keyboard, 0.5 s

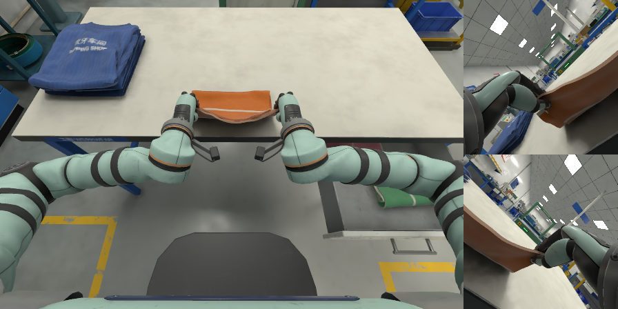R 122 393 334, 0 78 62, 1 -62 78, 0, tips 13 29 106, 19 41 105, 4 42 106. L -97 393 335, 0 78 63, 0 63 -78, 0, tips 14 -31 105, 20 -42 106, 3 -39 105. Base. Head 0 53. Camera 1298, 0 89 45, 100 0 0

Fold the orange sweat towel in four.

R> a8 r60 w34 k14 L> a8 r60 w34 k14
